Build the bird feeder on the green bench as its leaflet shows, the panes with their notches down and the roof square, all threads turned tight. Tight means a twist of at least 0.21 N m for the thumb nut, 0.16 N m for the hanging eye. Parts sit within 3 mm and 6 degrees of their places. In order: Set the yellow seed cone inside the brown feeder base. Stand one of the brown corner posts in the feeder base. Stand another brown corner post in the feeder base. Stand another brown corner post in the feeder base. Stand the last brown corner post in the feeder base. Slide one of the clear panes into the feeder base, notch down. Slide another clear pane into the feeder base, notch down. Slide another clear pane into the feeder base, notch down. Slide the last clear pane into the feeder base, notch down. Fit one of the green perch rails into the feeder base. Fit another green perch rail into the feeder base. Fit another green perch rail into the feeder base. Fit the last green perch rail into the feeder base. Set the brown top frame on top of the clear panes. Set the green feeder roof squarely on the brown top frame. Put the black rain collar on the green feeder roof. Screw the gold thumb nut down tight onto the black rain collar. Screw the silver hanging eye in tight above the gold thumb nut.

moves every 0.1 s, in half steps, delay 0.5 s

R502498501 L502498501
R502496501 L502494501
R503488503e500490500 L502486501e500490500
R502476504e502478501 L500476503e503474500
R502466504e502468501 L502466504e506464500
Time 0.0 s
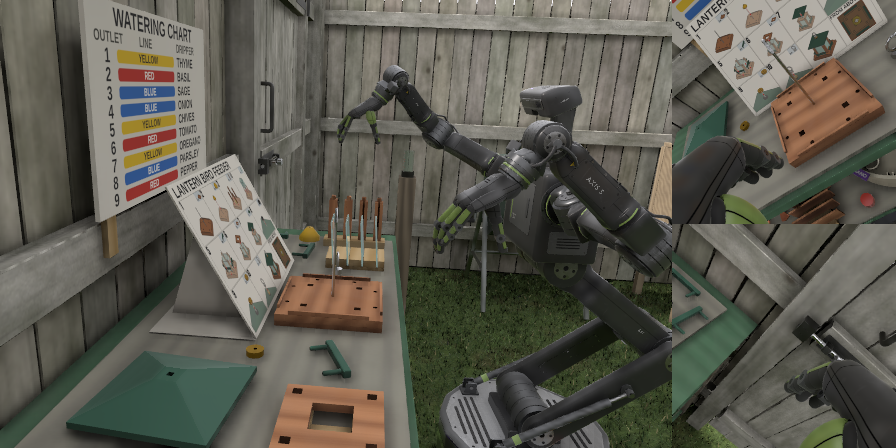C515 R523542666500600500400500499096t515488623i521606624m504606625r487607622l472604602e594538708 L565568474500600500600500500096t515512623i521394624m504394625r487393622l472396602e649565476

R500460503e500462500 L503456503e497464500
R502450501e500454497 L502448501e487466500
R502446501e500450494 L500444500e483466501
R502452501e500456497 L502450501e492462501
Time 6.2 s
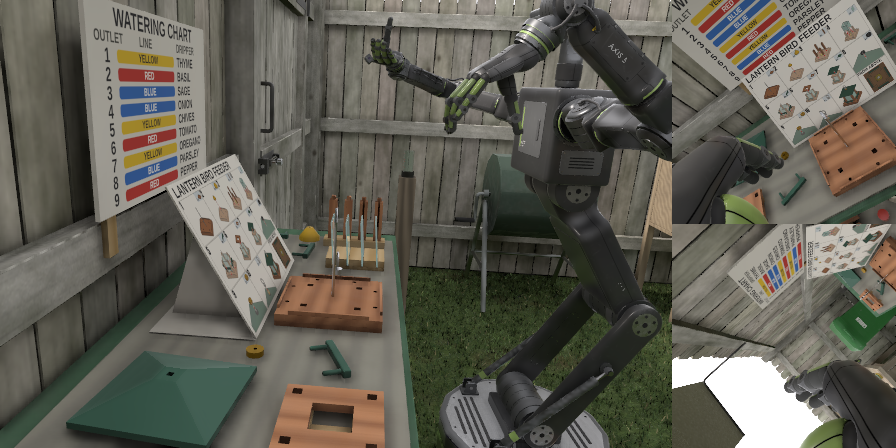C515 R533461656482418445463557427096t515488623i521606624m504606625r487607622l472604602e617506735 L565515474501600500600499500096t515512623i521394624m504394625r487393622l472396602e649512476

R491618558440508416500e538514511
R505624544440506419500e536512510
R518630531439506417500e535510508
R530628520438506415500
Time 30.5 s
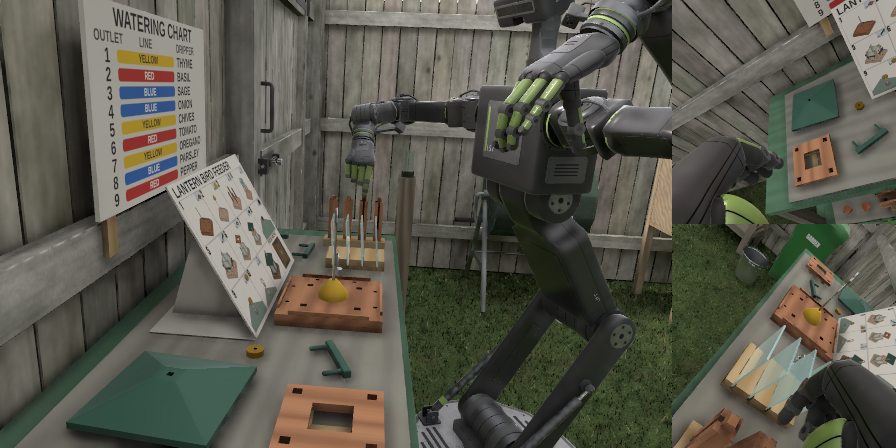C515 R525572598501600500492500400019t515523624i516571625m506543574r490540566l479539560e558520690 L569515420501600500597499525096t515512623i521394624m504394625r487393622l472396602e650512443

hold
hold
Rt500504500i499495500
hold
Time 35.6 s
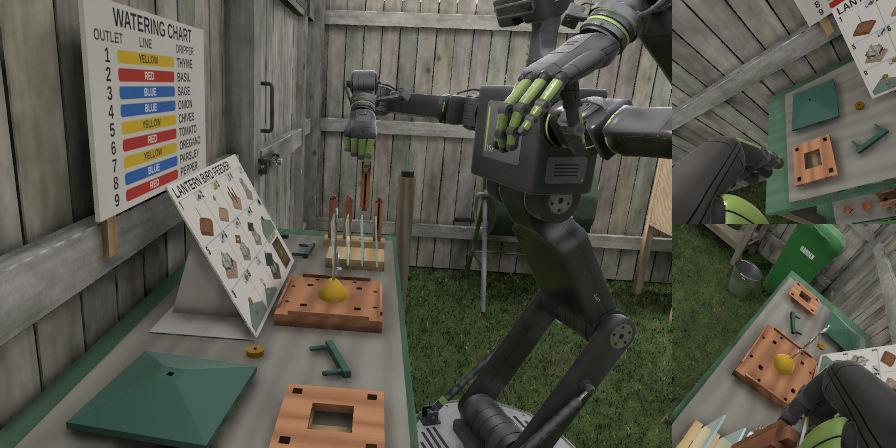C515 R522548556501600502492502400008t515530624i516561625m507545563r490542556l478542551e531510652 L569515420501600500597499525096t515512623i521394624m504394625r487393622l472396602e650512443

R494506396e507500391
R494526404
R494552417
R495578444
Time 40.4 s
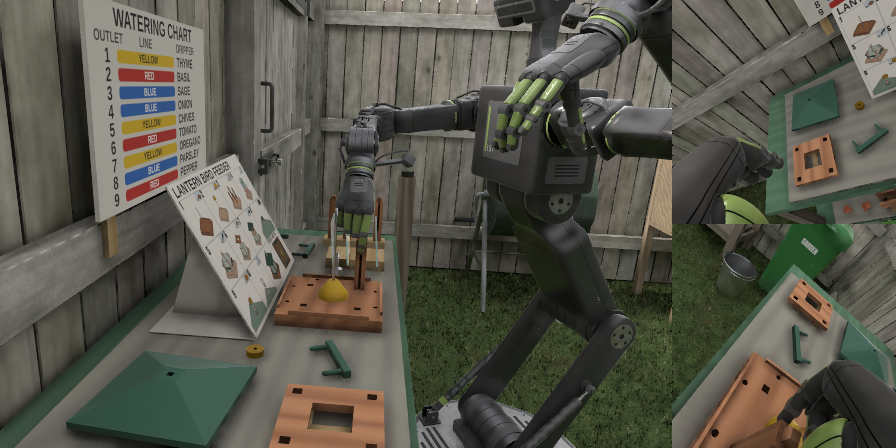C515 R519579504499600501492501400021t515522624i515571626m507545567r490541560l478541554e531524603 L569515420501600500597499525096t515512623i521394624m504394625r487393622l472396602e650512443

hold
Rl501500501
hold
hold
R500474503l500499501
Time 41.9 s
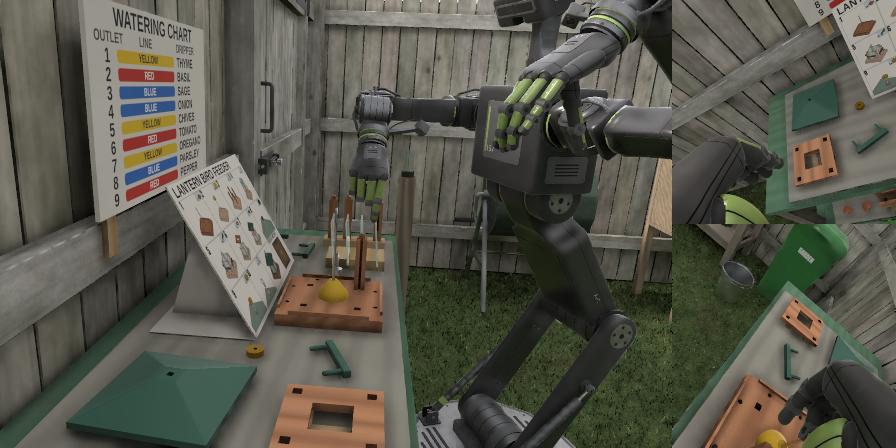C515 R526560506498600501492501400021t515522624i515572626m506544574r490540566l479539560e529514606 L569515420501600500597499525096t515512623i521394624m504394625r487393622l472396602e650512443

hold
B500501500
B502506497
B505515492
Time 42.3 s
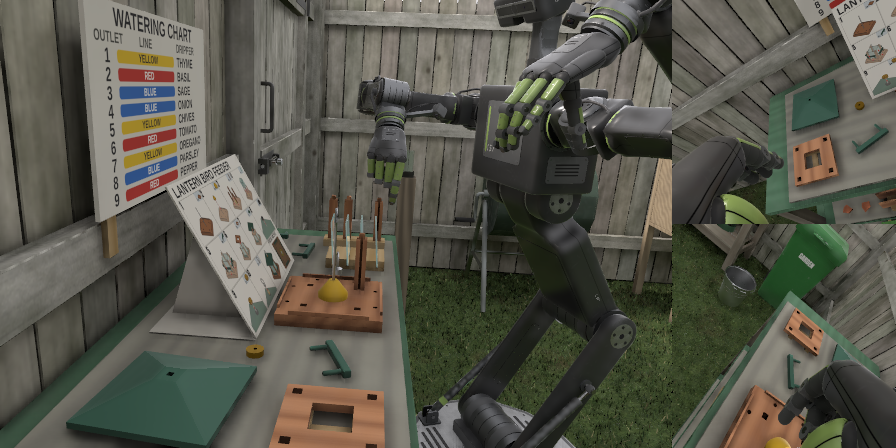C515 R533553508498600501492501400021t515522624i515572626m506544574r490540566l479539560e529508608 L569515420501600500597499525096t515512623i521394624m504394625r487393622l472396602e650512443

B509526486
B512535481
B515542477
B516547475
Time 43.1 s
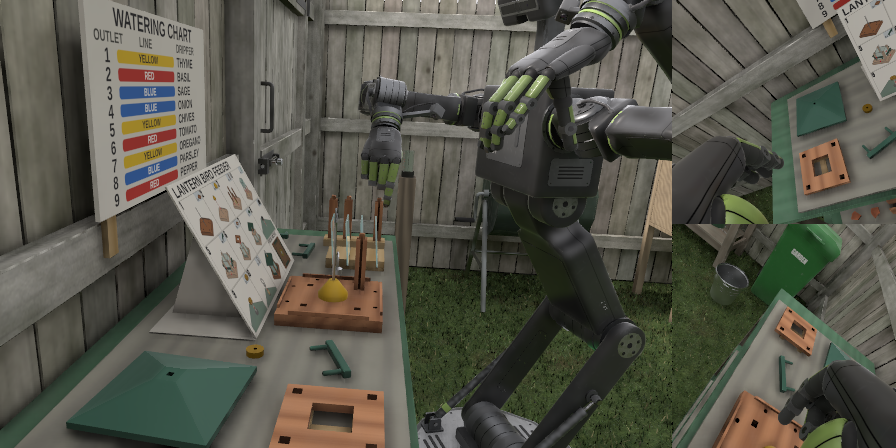C515 R528553498498600501486501401021t515522624i515572626m506544574r490540566l479539560e530508597 L559515408501600500598499519096t515512623i521394624m504394625r487393622l472396602e641512426

B510528485
B506519489
B503509495
B501506497
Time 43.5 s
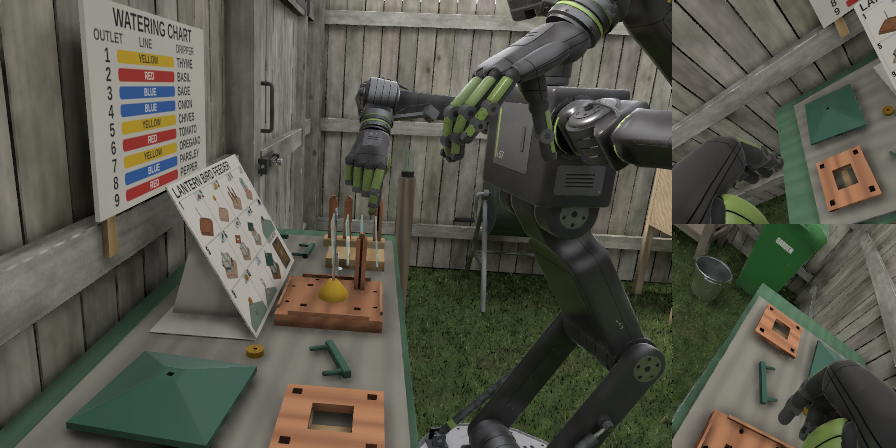C515 R520554484499600502478502402021t515522624i515572626m506544574r490540566l479539560e530508584 L544516392501600500599499512096t515512623i521394624m504394625r487393622l472396602e627512404

B502513494
B504524488
R500502487 B505533483
B506540479
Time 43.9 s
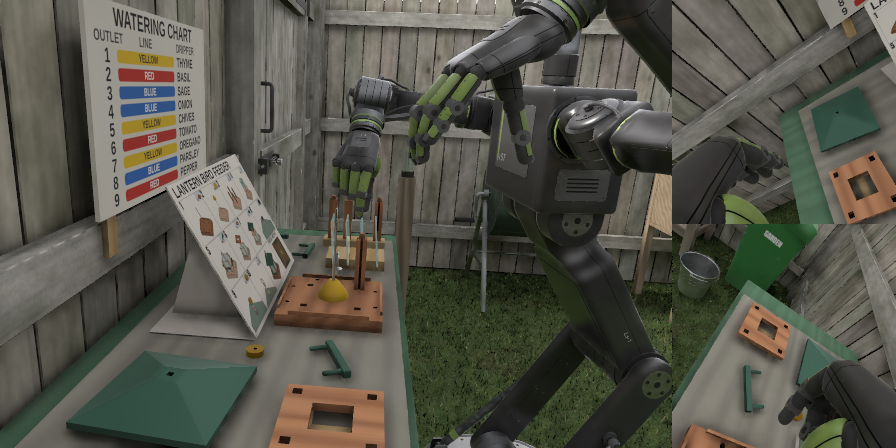C515 R516554478499600502475502403021t515522624i515572626m506544574r490540566l479539560e529508579 L537516386501600500600499508096t515512623i521394624m504394625r487393622l472396602e621512395

B508547476
B509549475
B508549475
B507546476
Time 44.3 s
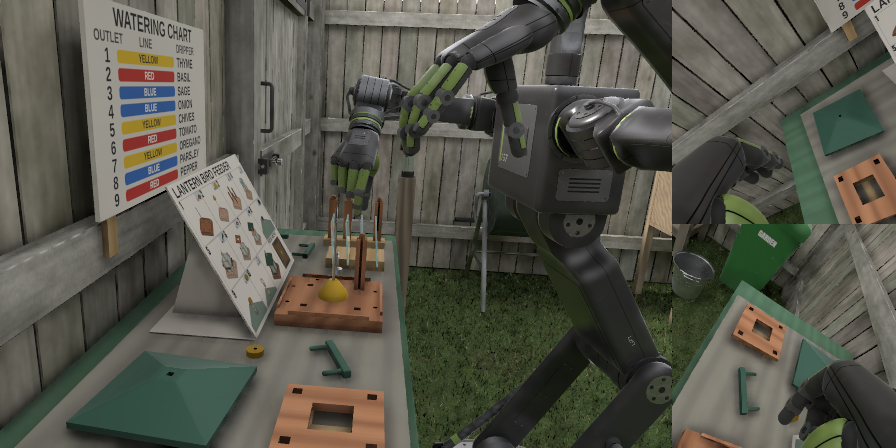C515 R514553474499600501472501404021t515522624i515572626m506544574r490540566l479539560e530508571 L532515381500600500600500505096t515512623i521394624m504394625r487393622l472396602e616512386

B507541478
B506535482
B504527486
B503517491
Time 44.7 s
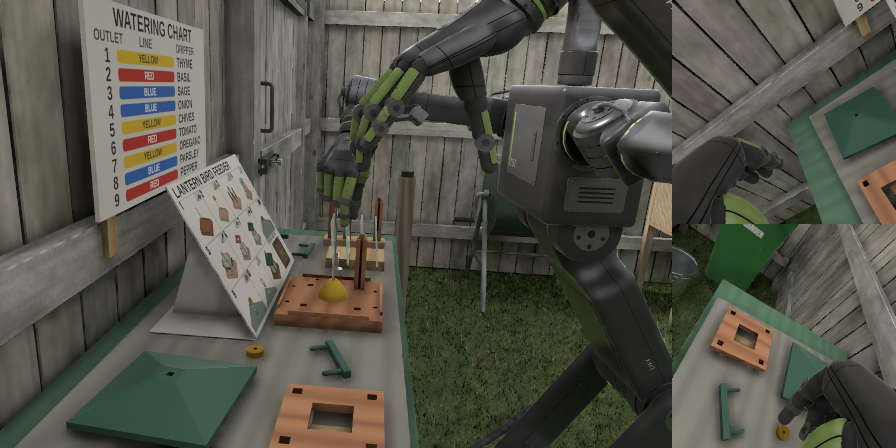C515 R508554459499600502465502406021t515522624i515572626m506544574r490540566l479539560e532508557 L519516365501600500600499498096t515512623i521394624m504394625r487393622l472396602e603512366

B501507497
hold
hold
hold
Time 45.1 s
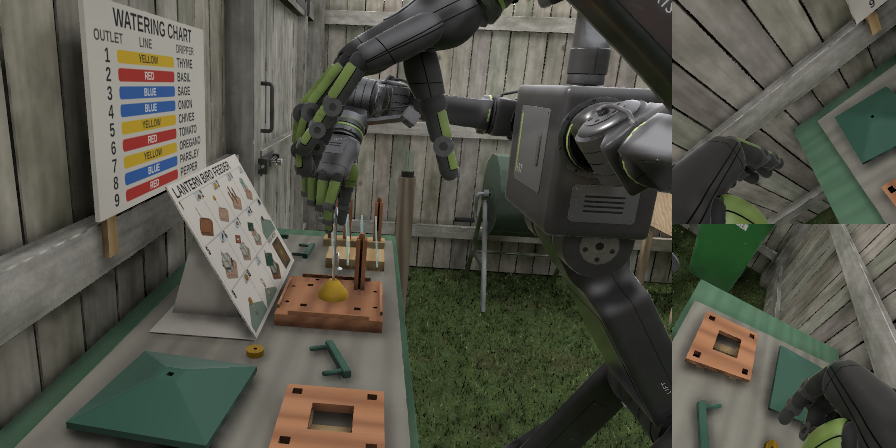C515 R503554451499600502460502409021t515522624i515572626m506544574r490540566l479539560e532508547 L509516356501600500600499492096t515512623i521394624m504394625r487393622l472396602e593512351

hold
hold
hold
hold
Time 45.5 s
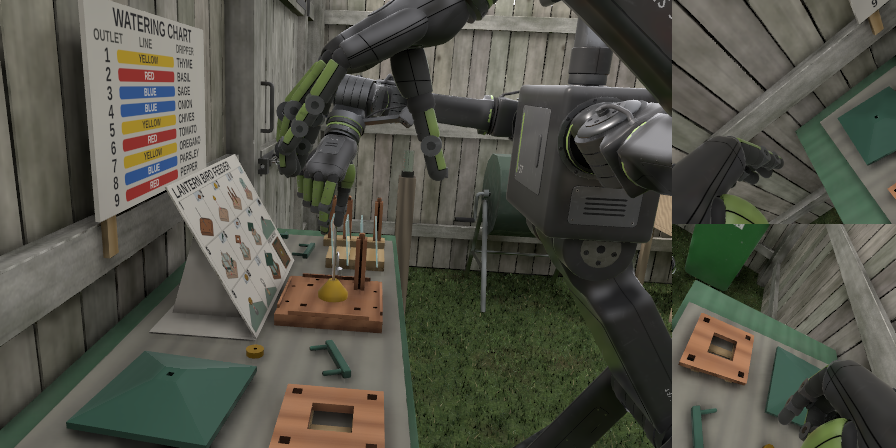C515 R503553450499600502459501409021t515522624i515572626m506544574r490540566l479539560e532508546 L508515356500600500600500491096t515512623i521394624m504394625r487393622l472396602e591512350

hold
hold
R508474522500506500500
R513454547500512500500
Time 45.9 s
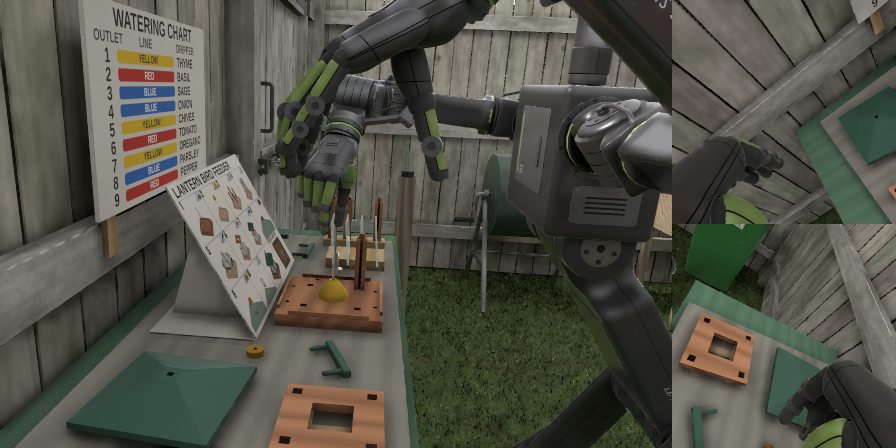C515 R503553449499600502459502409021t515522624i515572626m506544574r490540566l479539560e532508545 L508516355501600500600499491096t515512623i521394624m504394625r487393622l472396602e592512350

R518458575500518500500
R523476597500522500500
R527490608500524500500e531484594
R527496608498524499500e538488595
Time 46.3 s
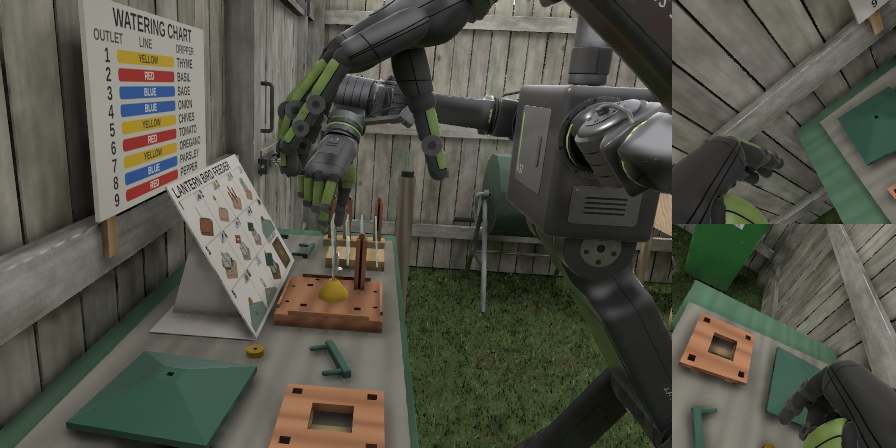C515 R503553450499600502459501409021t515522624i515572626m506544574r490540566l479539560e532508546 L508515355501600500600499491096t515512623i521394624m504394625r487393622l472396602e592512350

R525500607500524497500e543494588
R525498607501524498500
R527498608501524498500
R525498607500524500500
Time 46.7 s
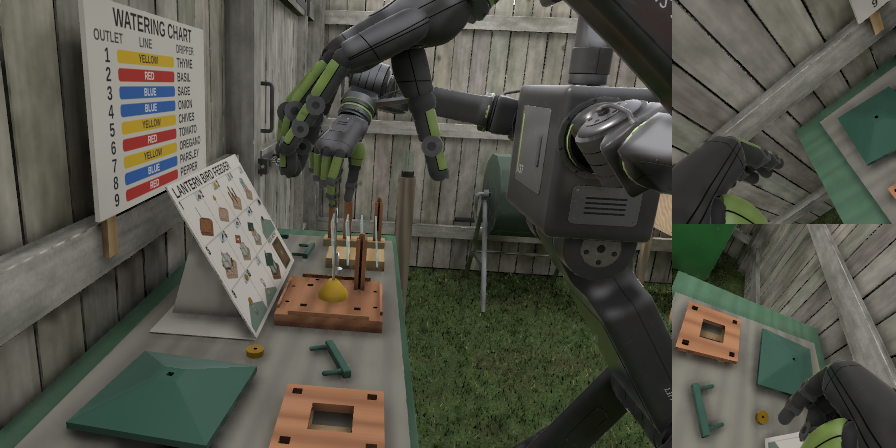C515 R507546471499600502444501417021t515522624i515572626m506544574r490540566l479539560e538502566 L508515355501600500600499491096t515512623i521394624m504394625r487393622l472396602e592512350

R524500609500526500500
R525500610501524498500e576504571
R525498610501524498500e584504568
R525498607500524500500e589510562
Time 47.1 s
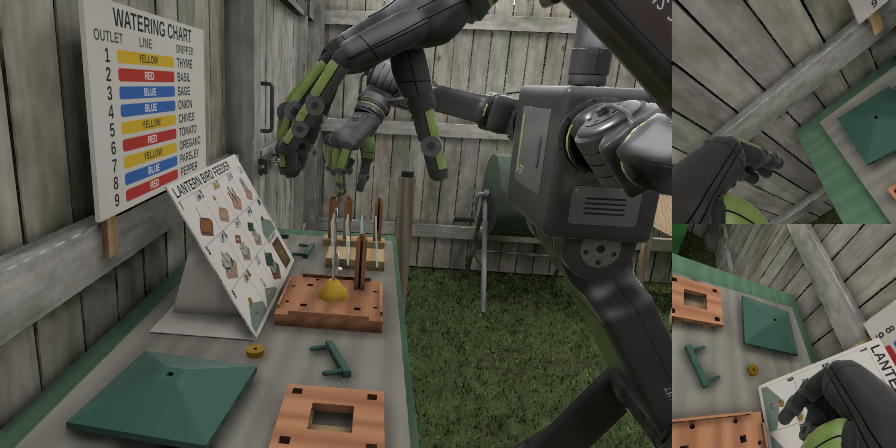C515 R512546491499600501431500427021t515522624i515572626m506544574r490540566l479539560e546502581 L508515355501600500600499491096t515512623i521394624m504394625r487393622l472396602e591512350

R525500607500524500500
R525498607501524498500
R525498607501524498500
R525498607500524500500
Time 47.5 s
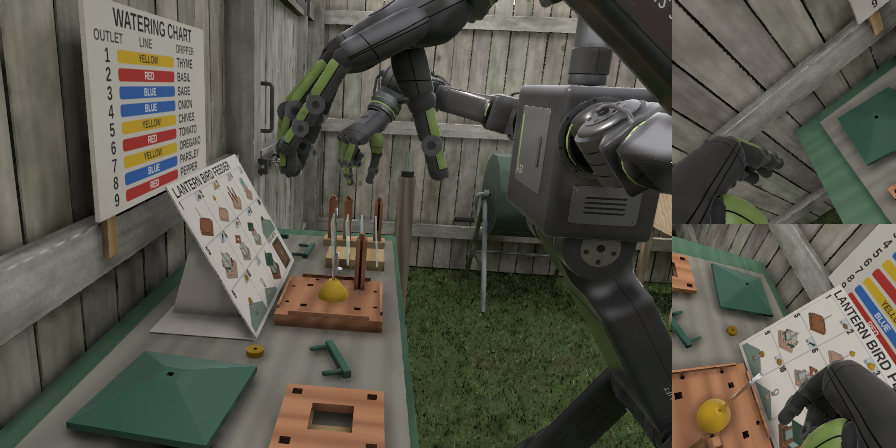C515 R517546514499600501419500441021t515522624i515572626m506544574r490540566l479539560e562503599 L508515355501600500600499491096t515512623i521394624m504394625r487393622l472396602e591512350

R525500607500524500500
R525498610501526498500
R524498609501526498500
R524498609500524500500 L502498501
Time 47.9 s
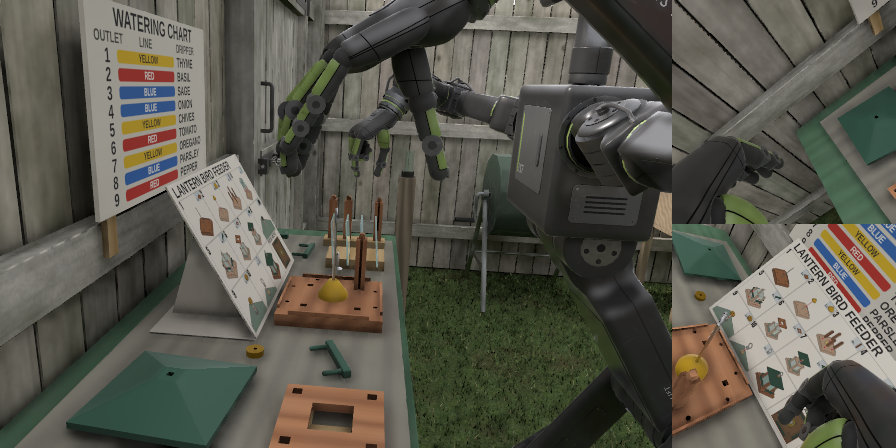C515 R523545540500600500408500460021t515522624i515572626m506544574r490540566l479539560e588508613 L508515355501600500600499491096t515512623i521394624m504394625r487393622l472396602e592512350

R524498609500524500500
R525502607500524500500e573518491
R525518601501524498500e563522490 Le497502500
R521536593501524498500
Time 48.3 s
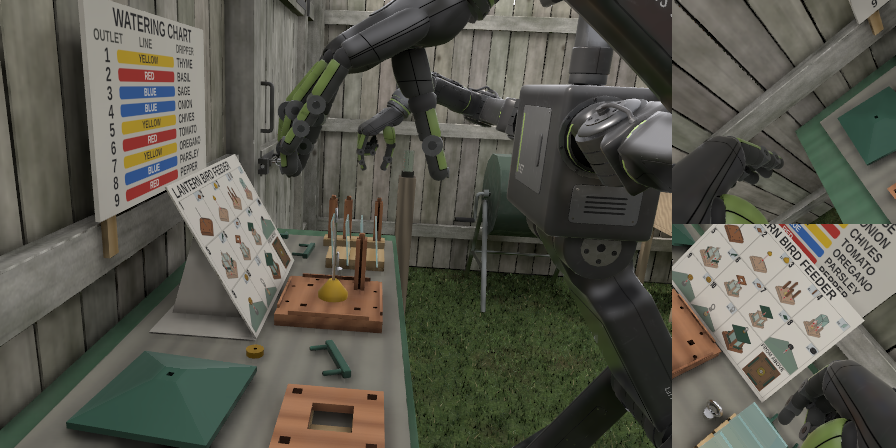C515 R528546563500600500402500478021t515522624i515572626m506544574r490540566l479539560e610513617 L508515355501600500600499491096t515512623i521394624m504394625r487393622l472396602e592512350

R513564571502520501500
R510586547502514501500
R506582521500508500500
R503564505500504500500
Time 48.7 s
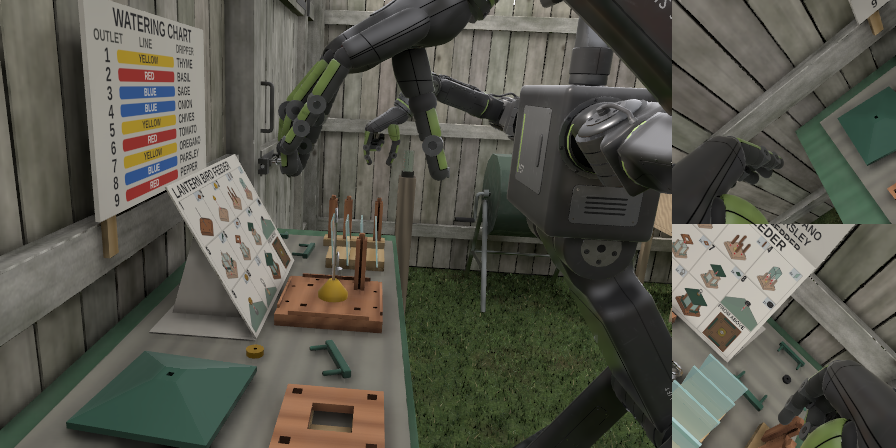C515 R534547586500600500400500496021t515522624i515572626m506544574r490540566l479539560e627517615 L508515355501600500600499491096t515512623i521394624m504394625r487393622l472396602e591512350

R500534500
R500510500
hold
hold
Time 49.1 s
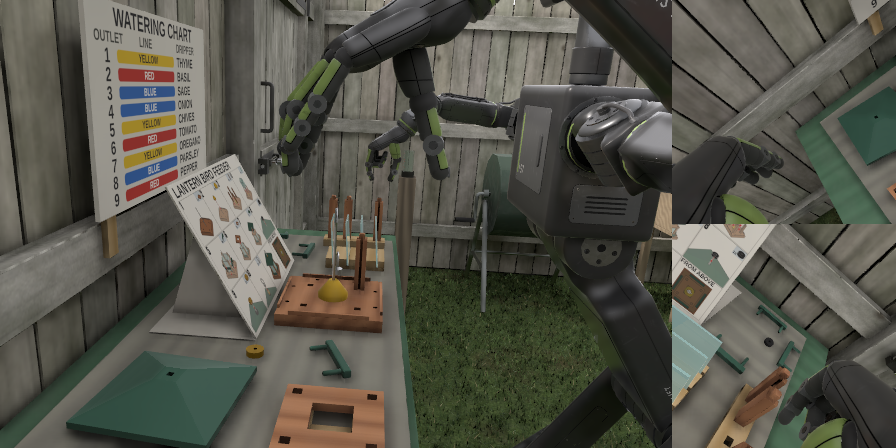C515 R536561597500600500400500507021t515522624i515572626m506544574r490540566l479539560e634518614 L508515355500600500600500491096t515512623i521394624m504394625r487393622l472396602e591512350

R500498500
hold
R498498499
R497500497
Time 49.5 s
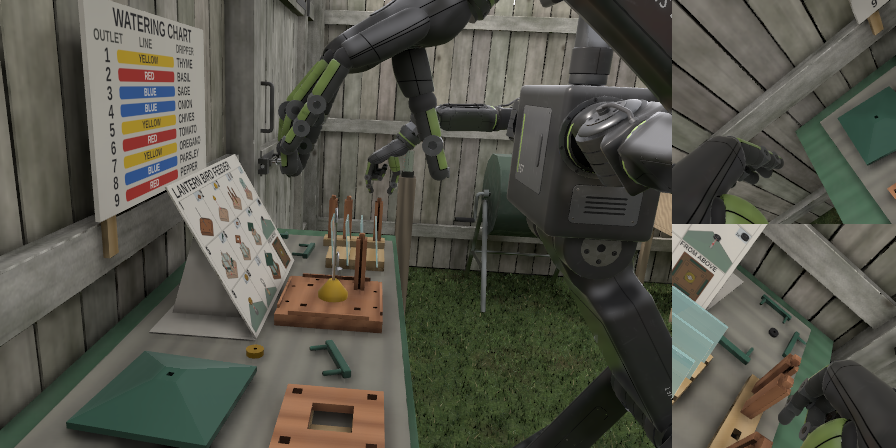C515 R536568597500600500400500508021t515522624i515572626m506544574r490540566l479539560e635517613 L508515355500600500600500491096t515512623i521394624m504394625r487393622l472396602e591512350

R498500499
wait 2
R500516503
R500534503498500499500
R500540503
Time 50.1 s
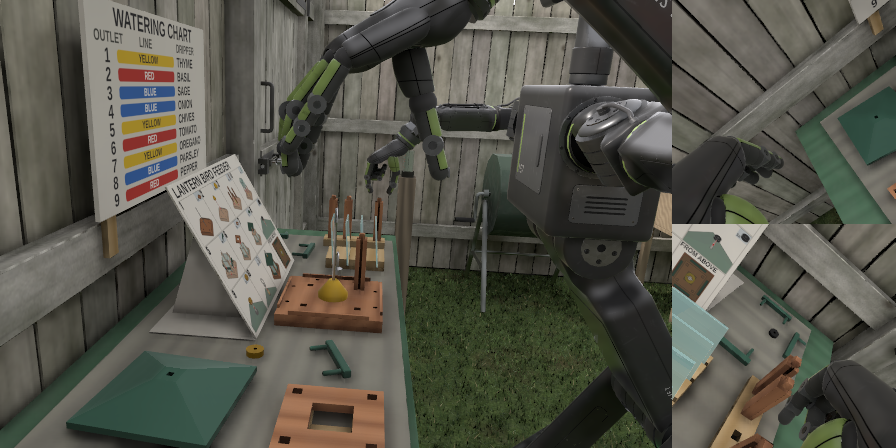C515 R535568597500600500400500508021t515522624i515572626m506544574r490540566l479539560e634517614 L508515355500600500600500491096t515512623i521394624m504394625r487393622l472396602e591512350

R500534503e500506500
R502530501
R500526500
R503516500
R502504501
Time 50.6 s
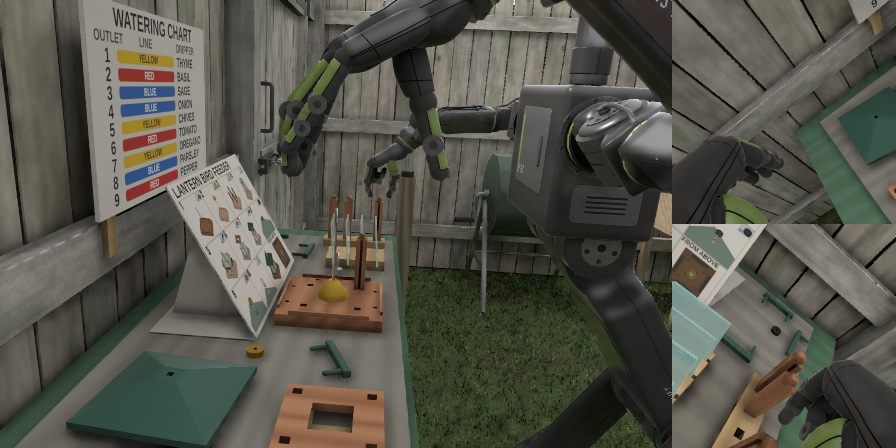C515 R535573597501600499400501508021t515522624i515572626m506544574r490540566l479539560e633517614 L508515355500600500600500491096t515512623i521394624m504394625r487393622l472396602e591512350

hold
Rt500504500i500494500
hold
Rt500504500i500494500
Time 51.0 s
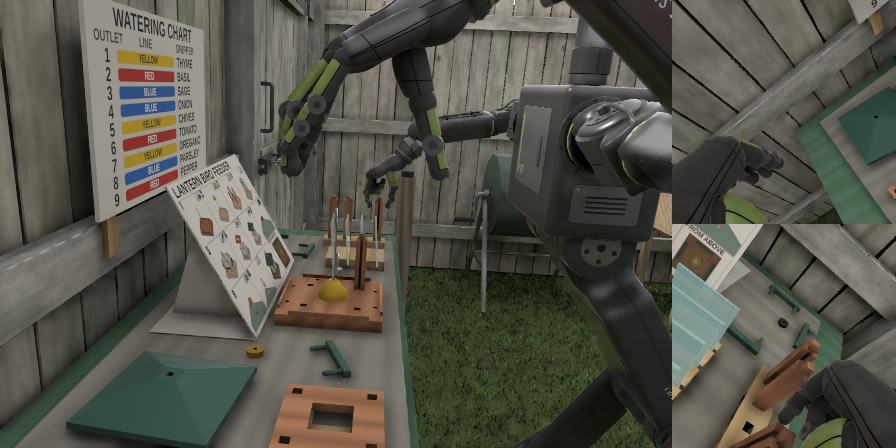C515 R535579597501600499400501508021t515522624i515572626m506544574r490540566l479539560e633518614 L508515355500600500600500491096t515512623i521394624m504394625r487393622l472396602e591512350

Rt499504500i500494500
Ri500494500
Rt500504500i501494500
Rt501500500i500498499
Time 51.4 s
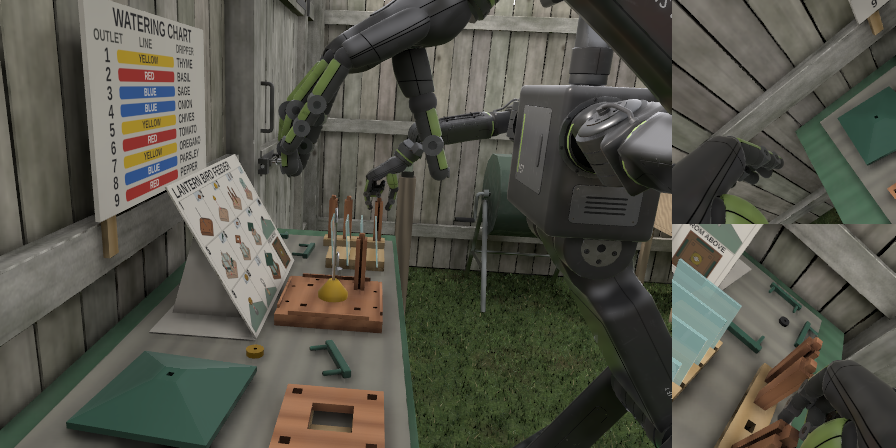C515 R536580598501600499400501508017t515524624i515569626m506544574r490540566l479539560e633518614 L508515355500600500600500491096t515512623i521394624m504394625r487393622l472396602e591512350

Rt501507498i501492497m500500499r500500499l500501499
R500500500t501514496i502486495m500500497r500500497l501500497
Rt501519494i503482494l501501497
Ri503483494m500500497r500500497
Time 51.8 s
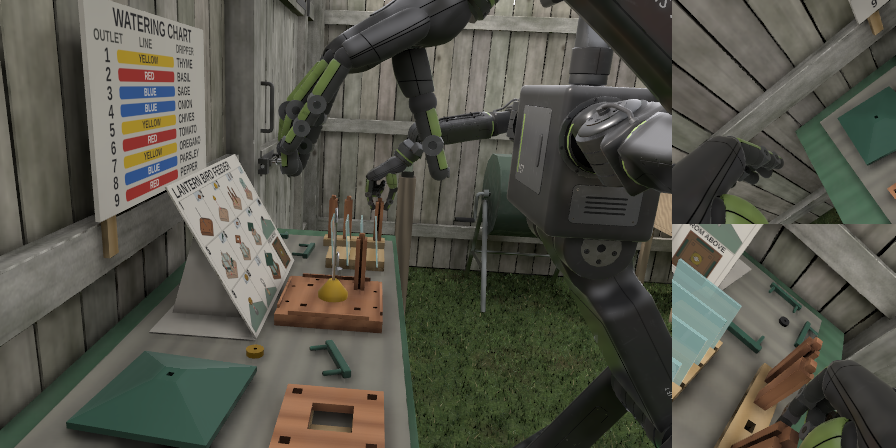C515 R536579598501600499400501508010t515528624i515562626m506544574r490540566l479539560e633518614 L508515355500600500600500491096t515512623i521394624m504394625r487393622l472396602e591512350

Ri503483494m500500497r500500497l501501498
Rt502518495m500500497l500500498
Rm500500497r500500497l500500498
hold
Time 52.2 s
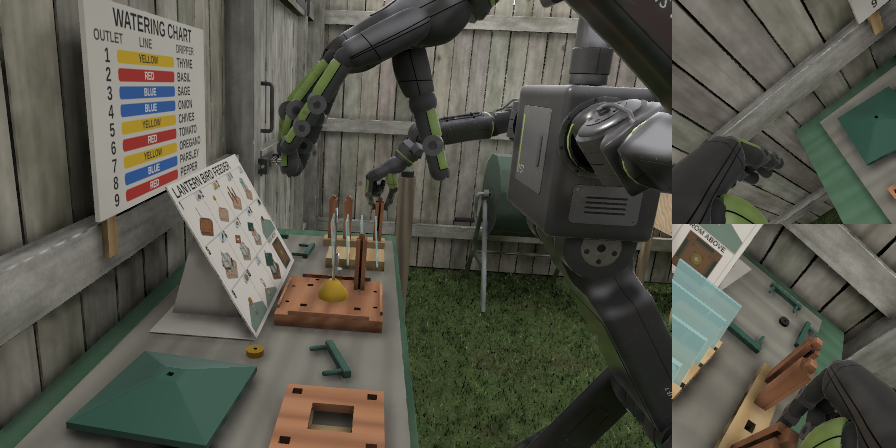C515 R535580598501600499400501508008t515529624i516560625m506544572r490540564l479539558e633518614 L508515355500600500600500491096t515512623i521394624m504394625r487393622l472396602e591512350

Rm500500497r500501497l500501498
hold
Rm500500497r500501498l500501498
hold
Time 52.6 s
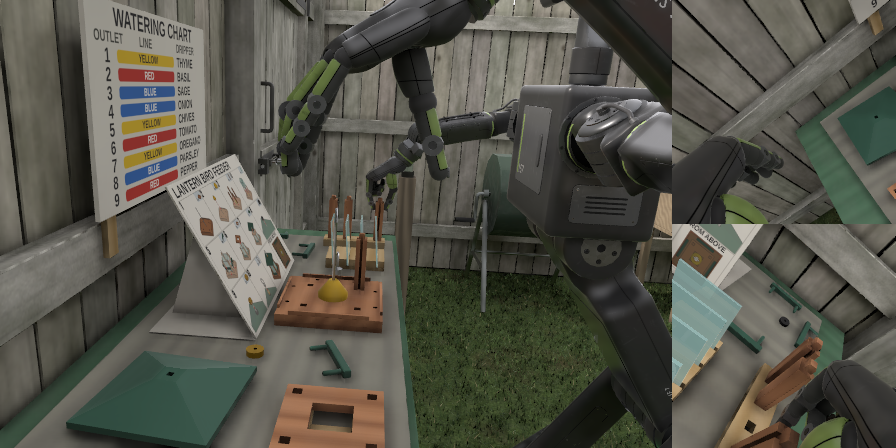C515 R535580597501600499400501508008t515529624i516560625m506544568r490540560l479540554e633518614 L508515355500600500600500491096t515512623i521394624m504394625r487393622l472396602e591512350

hold
R500498500500504500500m500501498r500501499l500501499
hold
R500496500500504497500
R499496502500506497500
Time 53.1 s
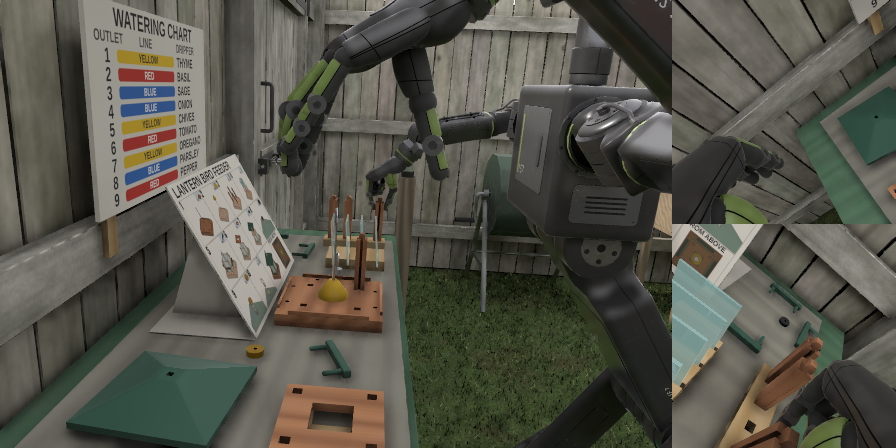C515 R535580597501600499400501508008t515529624i516560625m506544564r490541557l478541552e633518614 L508515355500600500600500491096t515512623i521394624m504394625r487393622l472396602e591512350

R497496500500506500500
R500496500500504500500
R500486500
R500476500
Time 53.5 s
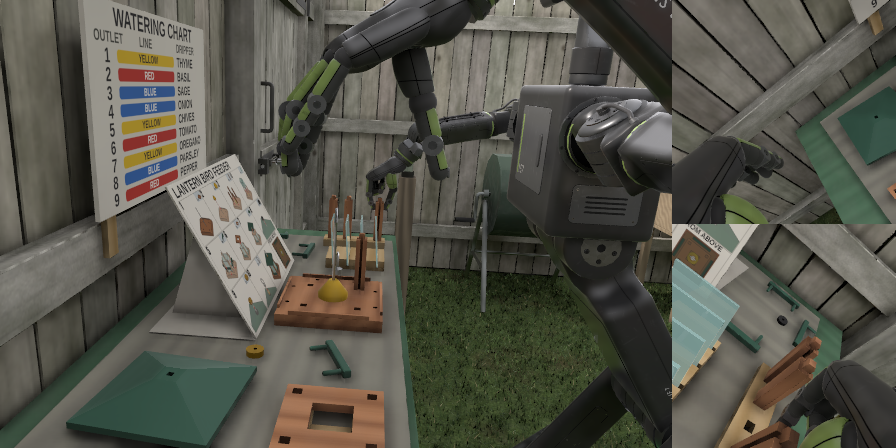C515 R535579598501600499401502510008t515529624i516560625m507545562r490542556l478542551e632518614 L508515355500600500600500491096t515512623i521394624m504394625r487393622l472396602e591512350

R502482501
R502492501
hold
Rt503518494r499501499
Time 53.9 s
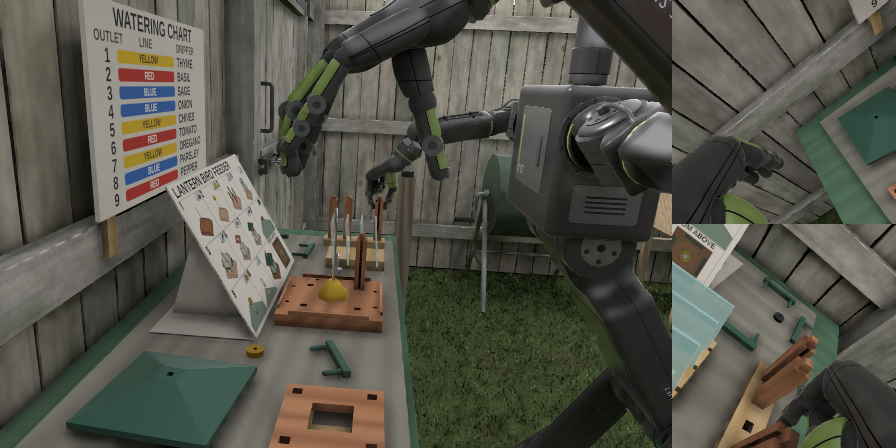C515 R535579598502600499401502513008t515529624i516560625m507545562r490542556l478542551e632518614 L508515355500600500600500491096t515512623i521394624m504394625r487393622l472396602e591512350

R500494500
R500468500
R500436500
R500414494
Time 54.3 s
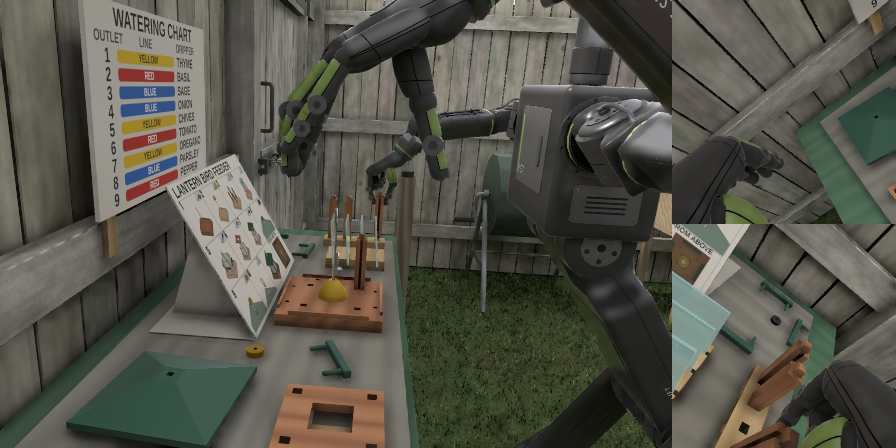C515 R535576598502600499401502513008t515529624i516560625m507545562r490542556l478542551e632517614 L508515355500600500600500491096t515512623i521394624m504394625r487393622l472396602e591512350

R496404486
R484412463
R470428439
R462456421
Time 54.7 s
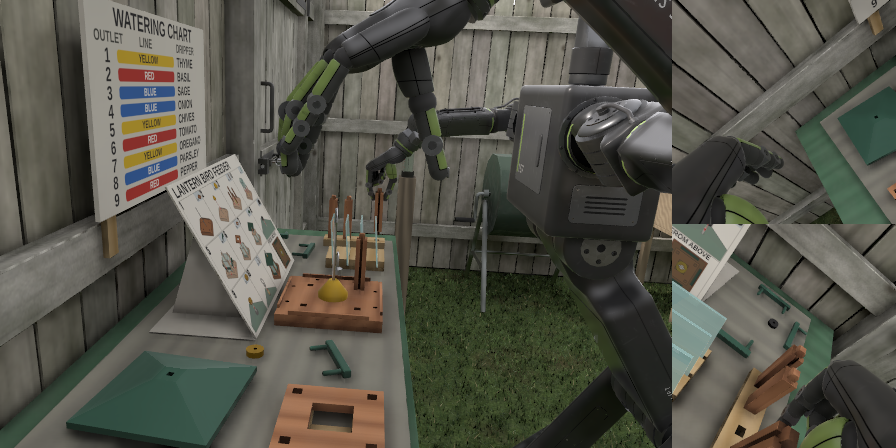C515 R535569598502600499401502513008t516530624i516561625m507545562r489543556l478542551e633517614 L508515355501600500600499491096t515512623i521394624m504394625r487393622l472396602e591512350

R458480410
R455494405
R456498403e396476494
R456500403
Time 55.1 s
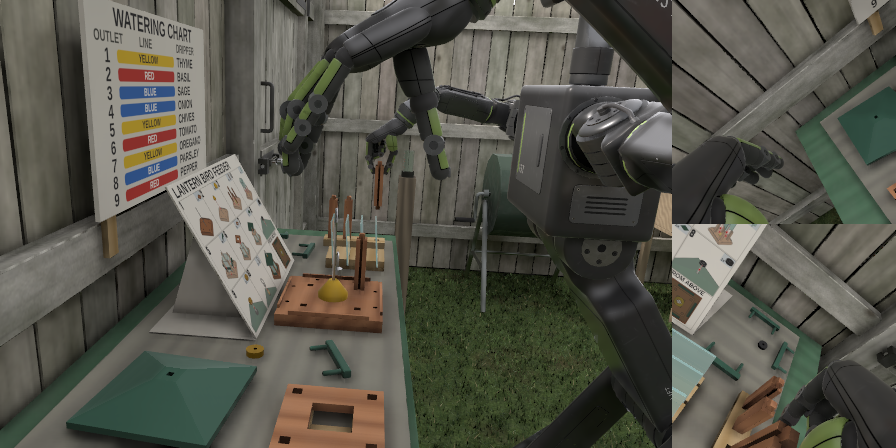C515 R532550590501600499401502513008t516530624i516561625m507545562r489543556l478542551e625516616 L508515355500600500600500491096t515512623i521394624m504394625r487393622l472396602e591512350

R457498404
R457500404
R456498406
R459498406e396478450
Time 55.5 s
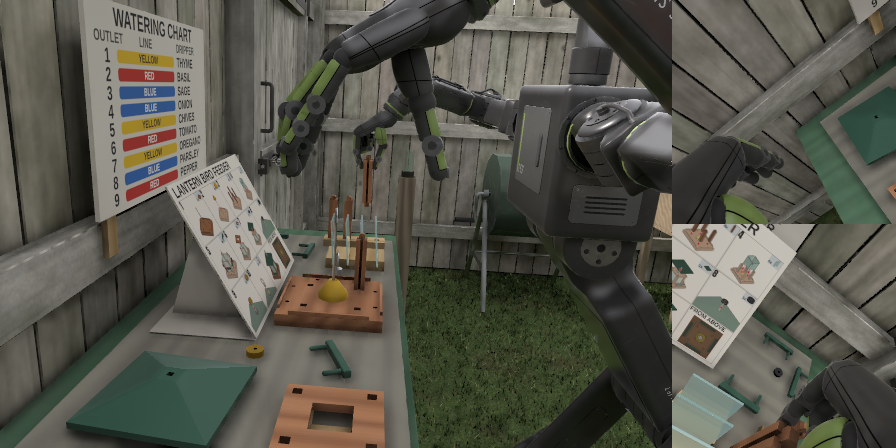C515 R523548572502600500401502513008t516530624i516561625m507545562r489543556l478542551e609513617 L508515355501600500600499491096t515512623i521394624m504394625r487393622l472396602e591512350

R459498406e401476441
R458498407
R459498406
R461502407
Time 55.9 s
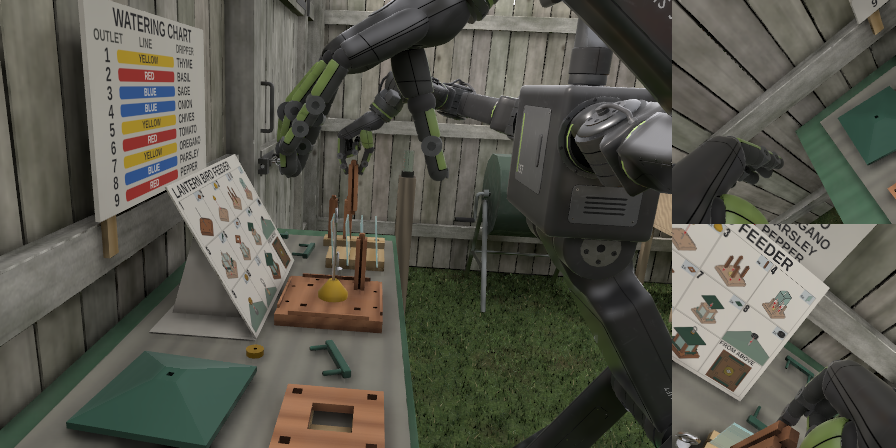C515 R513548551502600500401502514008t516530624i516561625m507545562r489543556l478542551e585508612 L508515355501600500600499491096t515512623i521394624m504394625r487393622l472396602e591512350

R459508408
R463530417e439506426
R470556430e452518436
R481578458e468536457
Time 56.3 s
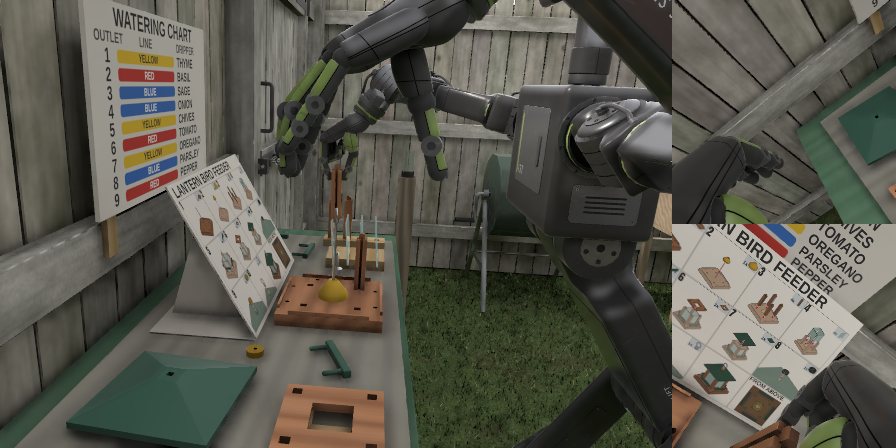C515 R503548530502600501401502514008t516530624i516561625m507545562r489543556l478542551e562503599 L508515355501600500600499491096t515512623i521394624m504394625r487393622l472396602e591512350

R491590479e481548476
R500582494e491544489
R502560501
R503532503
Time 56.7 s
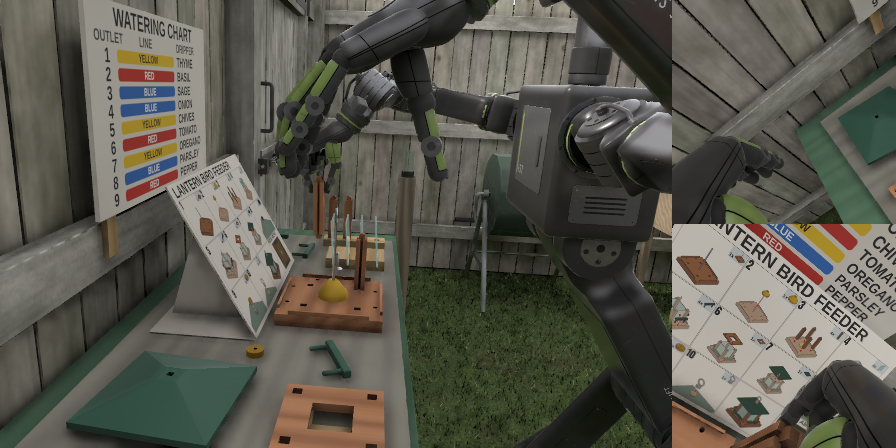C515 R494553511502600501401502514008t516530624i516561625m507545562r489543556l478542551e546503582 L508515355501600500600499491096t515512623i521394624m504394625r487393622l472396602e592512350

hold
hold
hold
hold
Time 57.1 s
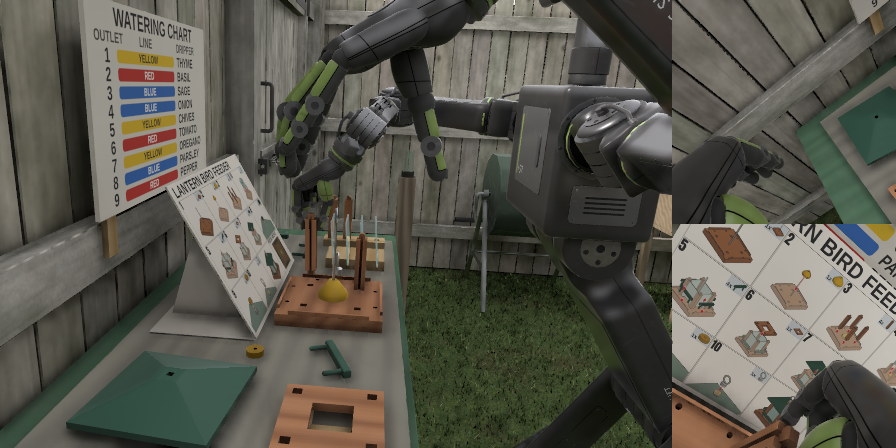C515 R492572506501600501401501514008t516530624i516561625m507545562r489543556l478542551e541513576 L508515355501600500600499491096t515512623i521394624m504394625r487393622l472396602e591512350

hold
hold
R505496504
hold
hold
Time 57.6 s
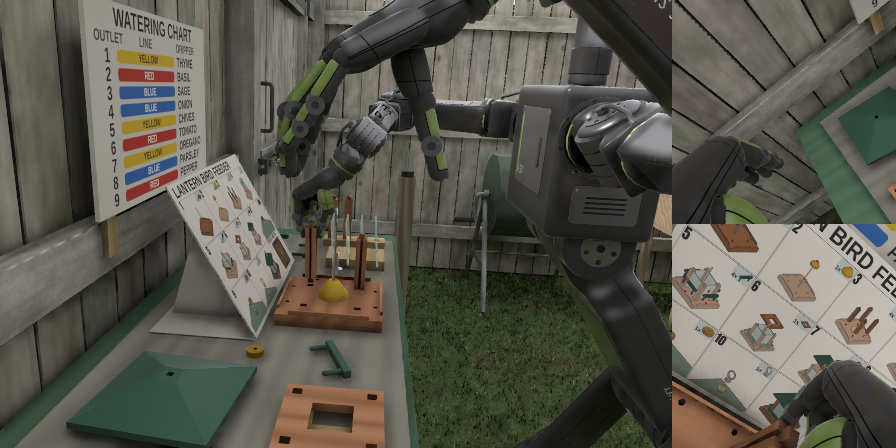C515 R492573506501600501401501514008t516530624i516561625m507545562r489543556l478542551e541514576 L508515355501600500600499491096t515512623i521394624m504394625r487393622l472396602e591512350

hold
R503500503500498500500
R505504504500496503500
R505506504502496504500
R505504504502496504500
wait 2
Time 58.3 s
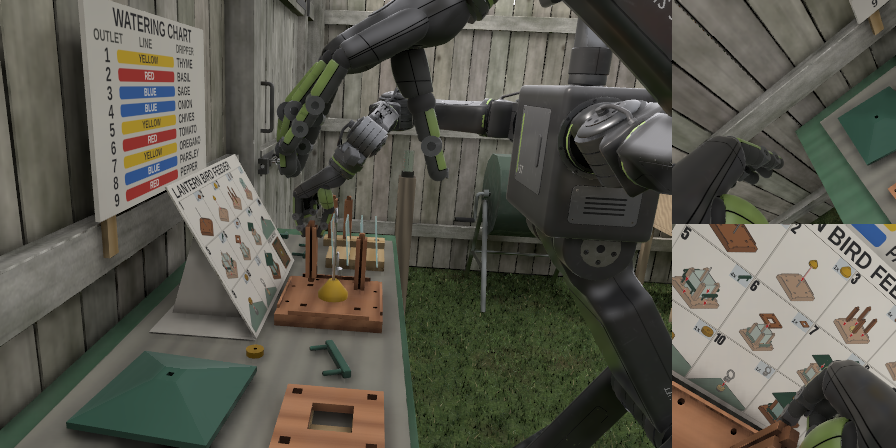C515 R492573506501600501401501514008t516530624i516561625m507545562r489543556l478542551e541514576 L508515355501600500600499491096t515512623i521394624m504394625r487393622l472396602e591512350

hold
R503502500
R503506500
R503508503
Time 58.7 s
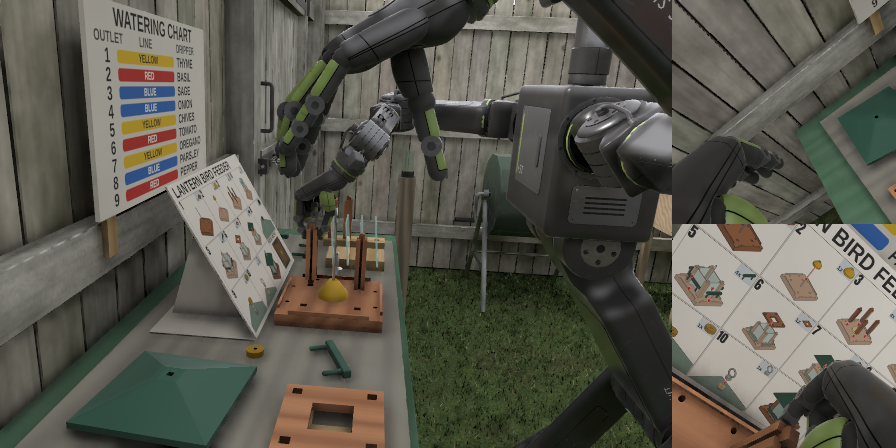C515 R493574507499600502401499510008t516530624i516561625m507545562r489543556l478542551e542515577 L508515355501600500600499491096t515512623i521394624m504394625r487393622l472396602e591512350

R503508503
hold
R502500501
hold
hold
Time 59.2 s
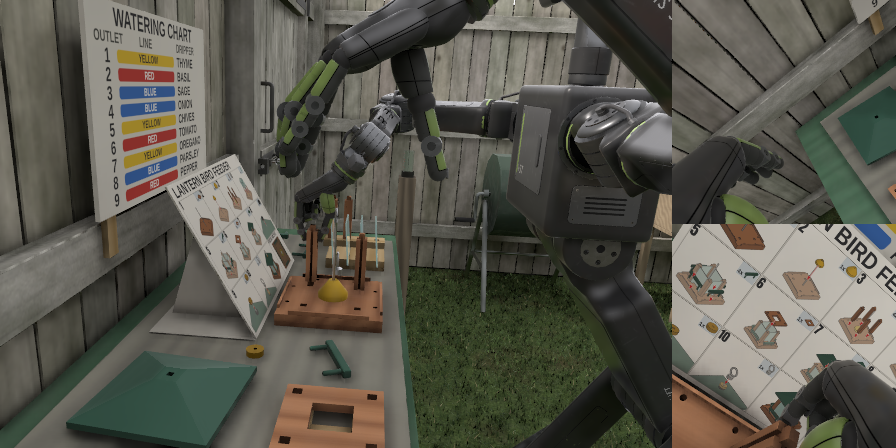C515 R493576507499600502401498510008t516530624i516561625m507545562r489543556l478542551e542515577 L508515355501600500600499491096t515512623i521394624m504394625r487393622l472396602e591512350

R503506503
R502514504t501513496i502486495
R500510503498500499500t500504499i500495499
Rt500499500i500501500
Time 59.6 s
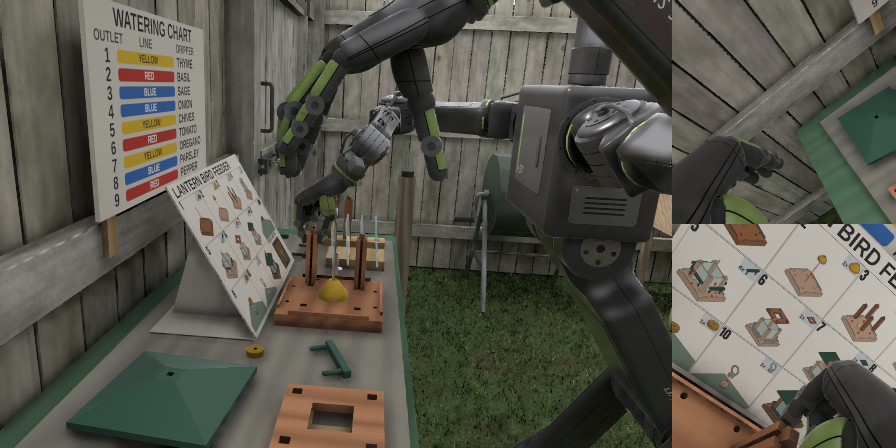C515 R493577507499600502401498510008t516530624i516561625m507545562r489543556l478542551e542516577 L508515355501600500600499491096t515512623i521394624m504394625r487393622l472396602e591512350

Rt500497500i500503500
Rt500495500i500505500
Rt500492500i500510499m500499505r500498504l501498503
Rt500496501i500508500m500499504r500499504l501497504
Rt500499500i500504500m500499508r500498507l500499504
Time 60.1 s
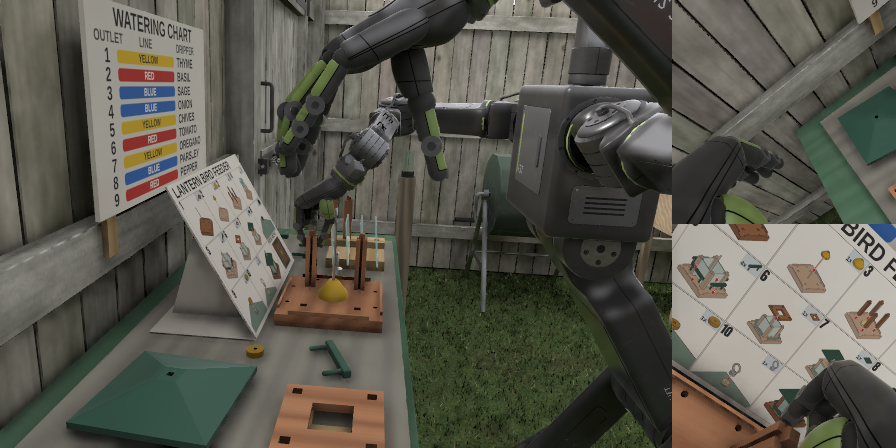C515 R493578507499600501401499510010t515529624i515561626m507545562r489543556l478542551e542517577 L508515355501600500600499491096t515512623i521394624m504394625r487393622l472396602e591512350

Rt500501500m500499507l500499502
R503498503m500500506r500500504l500500502
Rr500500502
R504498501m500500502r500500502l501500502
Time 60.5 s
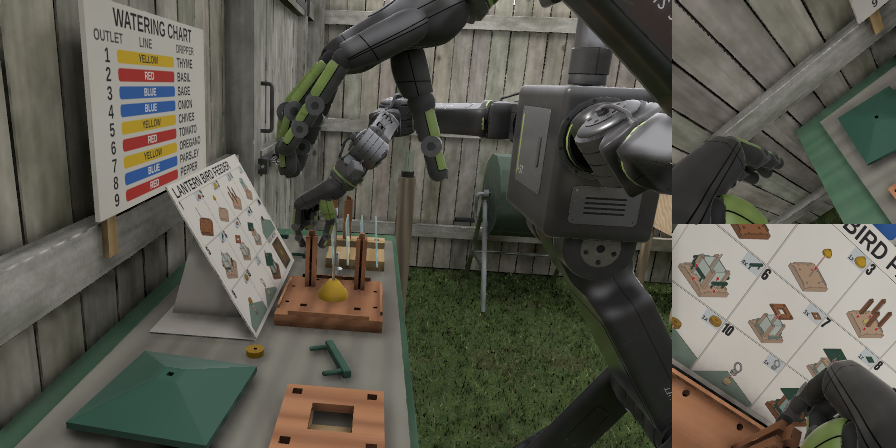C515 R493579507499600501401499510020t515522624i515569625m507544565r490541558l478541553e542517577 L508515355501600500600499491096t515512623i521394624m504394625r487393622l472396602e591512350

R504498501
Rr500500501l501500502
R503498503r500500501
hold
